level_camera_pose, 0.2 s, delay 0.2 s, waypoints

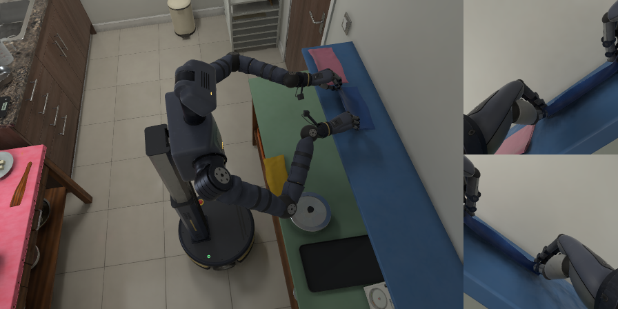R 453 1121 794, 72 65 23, 62 -76 20, 0, tips 15 39 125, 21 53 126, 4 53 126, -13 47 122, -27 49 109. L 423 1122 994, 76 65 -1, -65 76 0, 0, tips 15 -38 126, 21 -53 126, 4 -52 126, -13 -47 122, -28 -49 109. Base. Camera 2378, -5 86 50, 100 6 0
R613780448572565523562424520000t500500500i500500500m500500500r500500500l500500500 L606780498576565499435576500000t500500500i500500500m500500500r500500500l500500500 B500500500

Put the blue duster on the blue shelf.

R609782448570568523565426520000t502521492i499487495m501493497 L601782498574568499432574500000t502477492i499513495m500507497 B500500501
